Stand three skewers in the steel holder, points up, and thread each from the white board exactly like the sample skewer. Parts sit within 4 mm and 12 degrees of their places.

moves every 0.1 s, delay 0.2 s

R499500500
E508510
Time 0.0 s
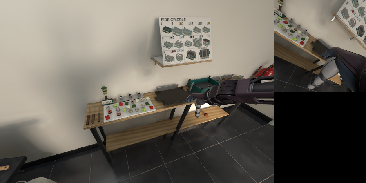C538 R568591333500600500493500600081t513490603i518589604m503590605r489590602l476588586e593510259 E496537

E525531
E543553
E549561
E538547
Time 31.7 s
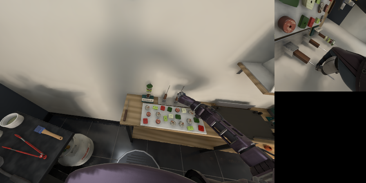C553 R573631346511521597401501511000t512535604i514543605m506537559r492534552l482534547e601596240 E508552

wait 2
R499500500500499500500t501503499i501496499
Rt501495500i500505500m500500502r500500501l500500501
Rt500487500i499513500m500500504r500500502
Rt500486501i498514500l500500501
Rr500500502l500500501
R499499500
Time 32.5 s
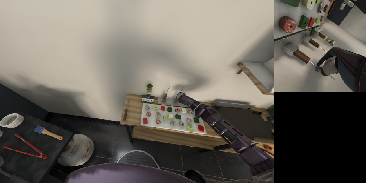C553 R573631346511521597401501511000t513531604i514548605m506537560r492534553l482534548e601596240 E508552

Rt500498500i500502500
Rl500499501
R499499500
hold
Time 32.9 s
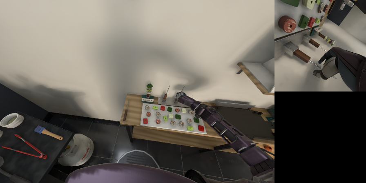C553 R573631346511521597401501511015t513520605i513558605m506537562r492534555l482534549e602596241 E508552

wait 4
R495498487t500498500i500502500
R490497475499500500500t500497500i500503500
R480499472493500501500
R469501479487500502500
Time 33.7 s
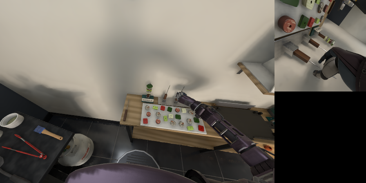C553 R572631344510521597401501510016t513520605i513559605m506537562r492534555l482533550e602595239 E508552

R460504488483500503500
R456507494480500503500
R455508497479500503500
R457508497479500503500
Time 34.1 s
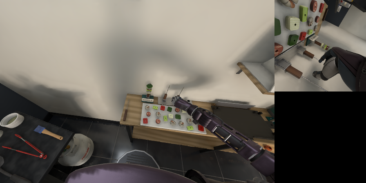C553 R562632336510535593401500511019t513518605i513562605m506537562r492534555l482533550e606589238 E508552

R455509496479500503500
R455508496479500503500
R455508497479500502500
R454508497479499503500
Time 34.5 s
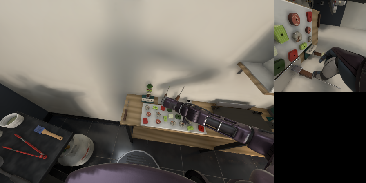C553 R544636334509561579401499512019t513517605i513562605m506537562r492534555l482533550e606580255 E508552

R455508497479499503500
R455508497479500503500
R455508497479500503500
R454509497479500503500
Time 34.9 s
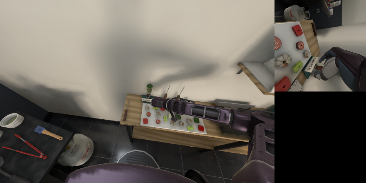C553 R526640332506581559401498512019t513517605i513562605m506537562r492534555l482533550e598575273 E508552

R454509498479500503500
R454509498479500503500e456487536
R455509497479500503500
R456509497479501503500
